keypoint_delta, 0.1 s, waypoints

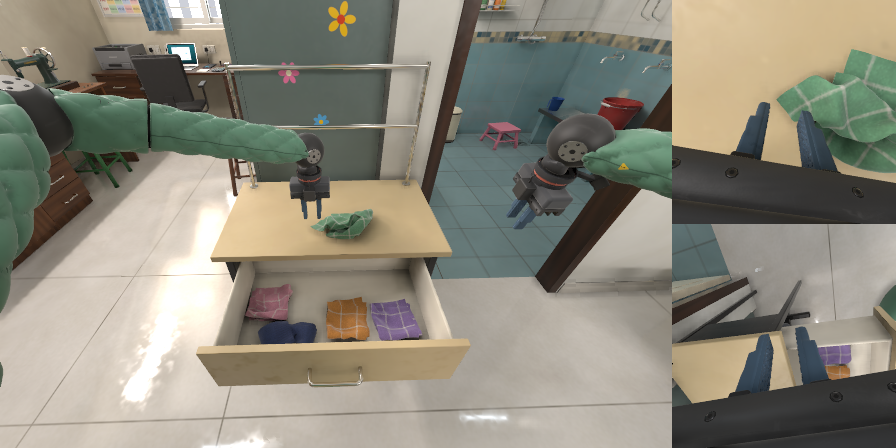R 418 394 496, -1 98 20, 3 20 -98, 25. L -74 510 666, 0 100 0, 100 0 3, 30. Base. Head 0 39. Camera 1366, 0 64 77, 100 0 0

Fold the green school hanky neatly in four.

R500500501 L498511500501499499501499503 B500500500
